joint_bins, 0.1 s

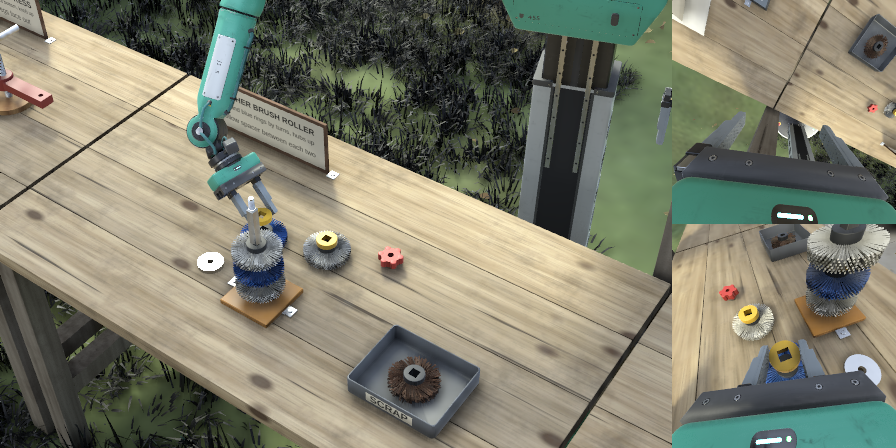R joints 24 74 -76 68 -9 50 -131, 430 -549 78, 38 69 -61, 87 -48 0, 42. L joints 96 57 -84 122 99 -98 66, 475 248 486, 0 0 -100, 0 -100 0, 110. Torso joints 853. Camera 1862 149 1518, -69 -26 -68, -32 95 -3

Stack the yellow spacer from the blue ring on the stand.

134 135 129 138 122 125 140 75 128 128 128 128 128 128 128 255 128
